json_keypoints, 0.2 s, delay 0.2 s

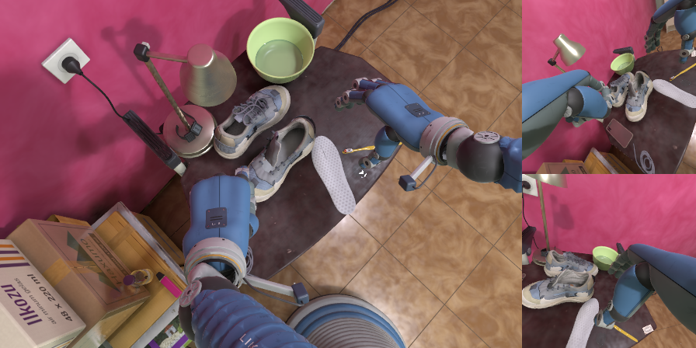R 789 128 235, 2 25 -97, 94 31 10, 125, tips 26 -1 198, 37 150 199, 7 151 200, -22 152 194. L 585 410 296, 2 1 -100, -99 -11 -2, 0, tips 56 -123 152, 49 -169 198, 9 -64 103, -18 -60 95. Camera 509 353 1019, 22 1 -98, 0 -100 -1
{"right": {"points": [786.0, 98.7, 351.0, 720.4, 105.6, 227.2, 857.4, 151.3, 242.3], "thumb": [26.5, -0.6, 197.9], "index": [37.0, 150.3, 199.5], "middle": [7.1, 150.8, 199.5], "ring": [-22.0, 151.8, 193.7]}, "left": {"points": [582.4, 408.3, 415.5, 574.6, 408.4, 295.4, 594.5, 410.6, 295.7], "thumb": [56.0, -123.4, 151.7], "index": [49.4, -168.7, 197.9], "middle": [9.3, -64.5, 103.0], "ring": [-18.2, -60.5, 94.7]}}

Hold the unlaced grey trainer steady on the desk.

{"right": {"points": [834.6, 123.2, 310.3, 773.8, 137.1, 184.4, 903.4, 197.8, 213.2], "thumb": [26.7, -0.8, 197.8], "index": [36.9, 150.6, 199.4], "middle": [7.1, 151.1, 199.5], "ring": [-22.0, 151.6, 193.7]}, "left": {"points": [627.5, 320.9, 372.9, 621.7, 319.6, 252.7, 641.5, 322.6, 253.3], "thumb": [55.6, -124.3, 150.5], "index": [49.8, -175.5, 194.1], "middle": [9.3, -64.5, 102.9], "ring": [-18.2, -60.6, 94.5]}}
